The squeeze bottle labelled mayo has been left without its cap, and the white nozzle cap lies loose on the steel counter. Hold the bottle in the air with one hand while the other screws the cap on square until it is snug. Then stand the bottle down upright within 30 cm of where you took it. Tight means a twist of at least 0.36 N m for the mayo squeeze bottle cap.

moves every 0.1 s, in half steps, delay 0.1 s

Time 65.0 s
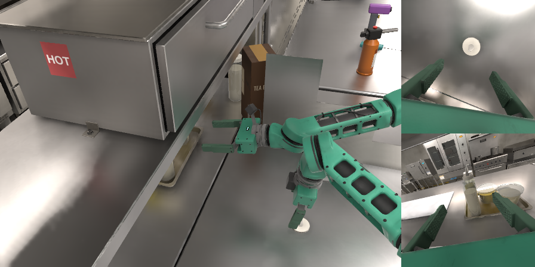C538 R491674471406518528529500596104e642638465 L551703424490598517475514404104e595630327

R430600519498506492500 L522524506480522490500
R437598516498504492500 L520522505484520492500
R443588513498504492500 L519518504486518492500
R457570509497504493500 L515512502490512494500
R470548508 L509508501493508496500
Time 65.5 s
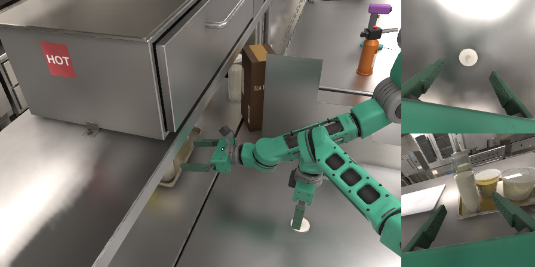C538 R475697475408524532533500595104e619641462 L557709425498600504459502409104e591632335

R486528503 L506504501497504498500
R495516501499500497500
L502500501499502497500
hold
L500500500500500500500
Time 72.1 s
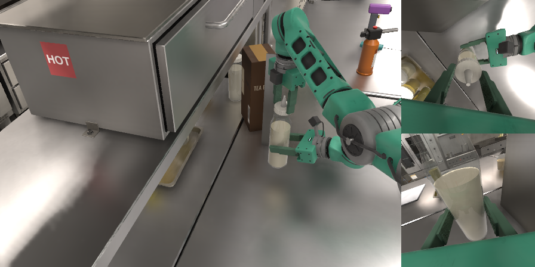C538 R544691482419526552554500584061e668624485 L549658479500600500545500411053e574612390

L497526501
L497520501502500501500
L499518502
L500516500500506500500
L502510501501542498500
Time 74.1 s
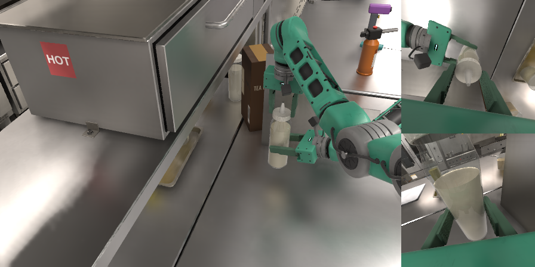C538 R544691482419527552554500584061e668624484 L549664479500600500412500548053e573621391

L502506501501618498500
L500506500501618498500
L500504500503618499500
L502504501503618499500
L502506501503618499500
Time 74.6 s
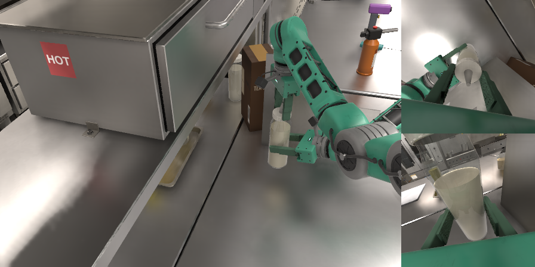C538 R544691482419527552554500584061e668624484 L549664479500600499489501599053e573623391

L502506501502618501500
L502504501503610499500
L502504501503598499500
L502504501503584499500
L502504501503570499500
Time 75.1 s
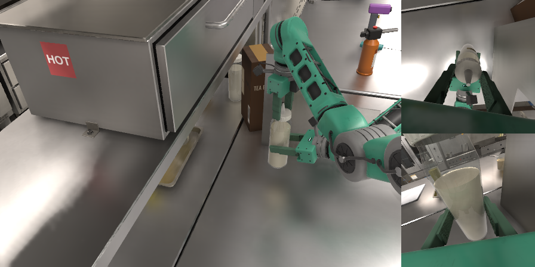C538 R544691483419526552554500584061e668624484 L549664479500600500571500570053e573625392

L502504501501556498500
L502504501501542498500
L502504501501528498500
hold
hold
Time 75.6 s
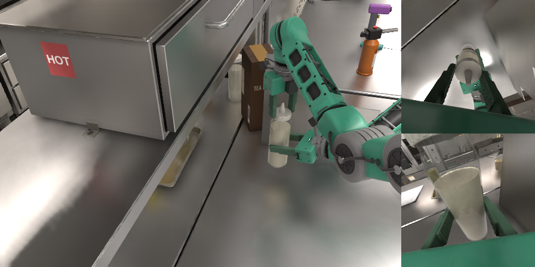C538 R545691483420526554556500583060e667624485 L548664480500600500592500539053e573625392

hold
L503504499500506500525
hold
hold
hold
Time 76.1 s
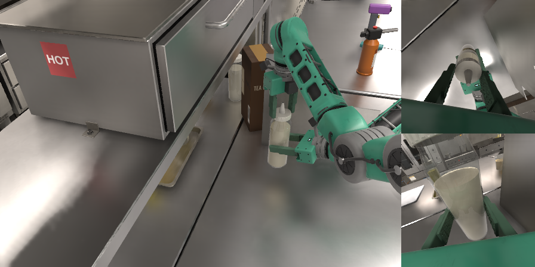C538 R544691483420526554556501583060e667624485 L548664479500600500593500538053e573625391

hold
hold
hold
hold
L500496500
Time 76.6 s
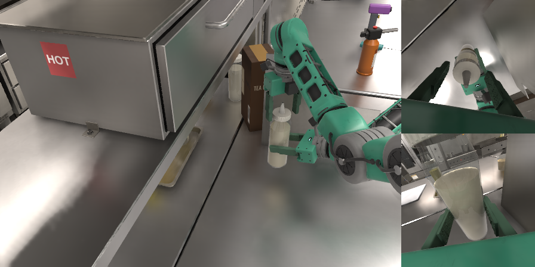C538 R544691482418526552553500585060e668624484 L549664479500600500594500535078e573626391

L500478500
R500498500 L500458500500500500503
Re499498502 L500432500506500501500e499492506
L501424498512500503510
L501438494522500506500
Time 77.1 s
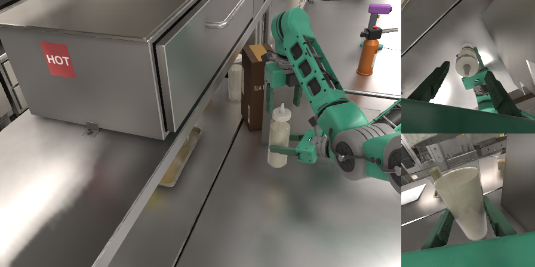C538 R544691482418526552554500584060e668624485 L549655479499600503594500535078e573624392

R497498498 L502468489530500509517
R478498494500496500500 L503486488536500510500
R452500487500490500500 L503486488538500511514
R420500482502482501500 L502486489536500510500
R396500475502476501500 L503488490534500509504
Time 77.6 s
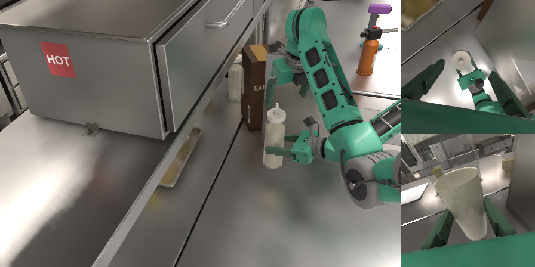C538 R539691481416526548550500587060e667625481 L549648477492595529594497535101e576632381

R382498471500474500500 L502490492526500506500
R383502470500474500500 L500490496517500506500
R402520476500478500500 L499494497510500503500
R429540483500482500500 L500498500
R464554490
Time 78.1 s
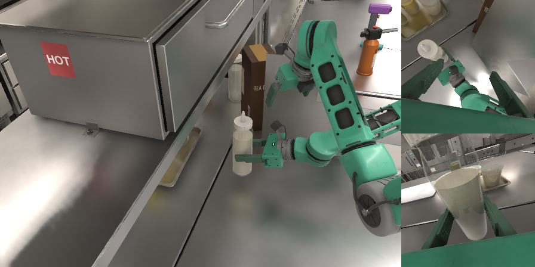C538 R513694475409526531532500595060e656633468 L550646475487589544594496534104e580637369

R487554495
R498544499
R500530500
R499514502
hold
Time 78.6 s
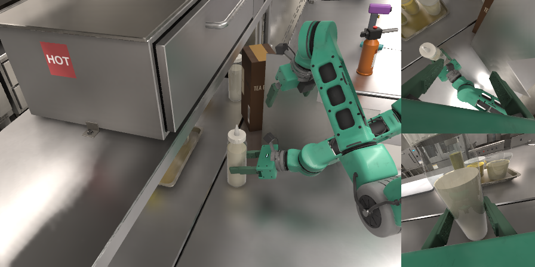C538 R510704474408526529530500596060e648638466 L550646475488589544594496534104e580637368

hold
hold
R503506499500500500530
hold
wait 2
R500500500502500501500
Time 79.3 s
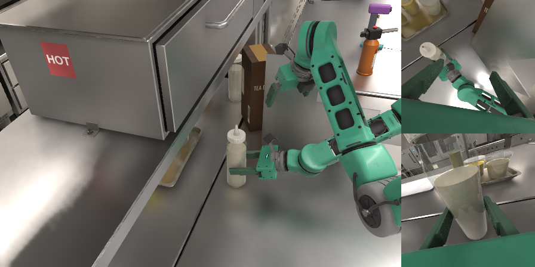C538 R510705474408526528529501596068e648638466 L550646475488589544594496534104e580637368

hold
hold
hold
R508500498
R523500493
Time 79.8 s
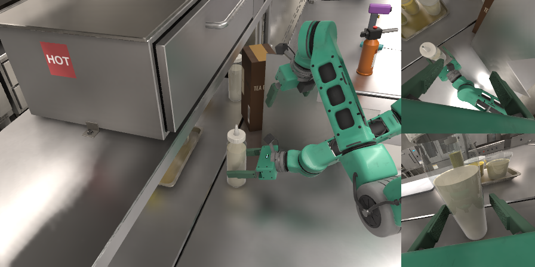C538 R510705474408526528529500596090e648638466 L550646475488589544594496534104e580637368

R546500486
R565500481
R577494476500500500505
R583486475
R581478474500500500511
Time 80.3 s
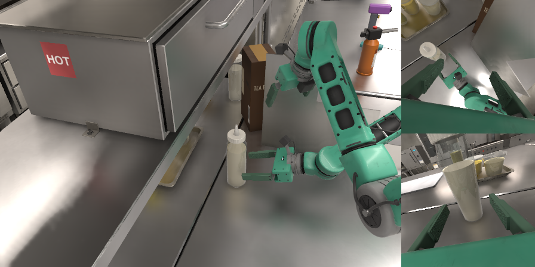C538 R523704470408526529530500596090e656634470 L550646475488589544594496534104e580637368

R577476476
R563476480500500500508
R549480485
R529486490
hold
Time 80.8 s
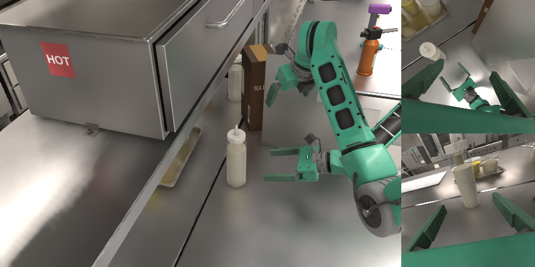C538 R539699465408527529530500595104e663627486 L550646475488589544594496534104e580637368

hold
hold
hold
hold
hold
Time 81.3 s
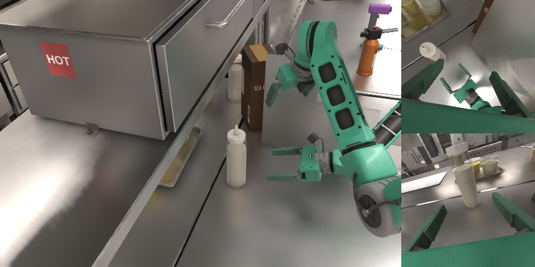C538 R540698465408526529530500595104e662626489 L550646475488589544594496534104e580637368

hold
hold
hold
hold
hold
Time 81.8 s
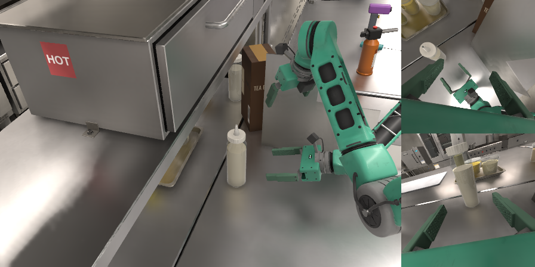C538 R540698465408526529530500595104e662626489 L550646475488589544594496534104e580637368

done
